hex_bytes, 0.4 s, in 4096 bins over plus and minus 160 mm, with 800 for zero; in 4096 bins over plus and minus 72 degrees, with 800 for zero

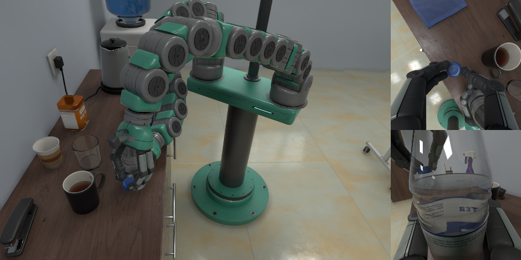R -180 548 507, -43 0 -90, -90 0 43, 14, tips 0 -18 146, 12 14 147, -12 13 147. L -144 480 429, -19 93 -31, -86 0 51, 21, tips 0 18 145, 12 -19 146, -12 -23 146. Camera 635, 2 61 80, 100 -4 0

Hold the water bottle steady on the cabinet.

85382A715800800800FFF8008757BE80077D7CA8007BA7CA7109393E88677E968FF438007CF7EE8008247F580081E7F1
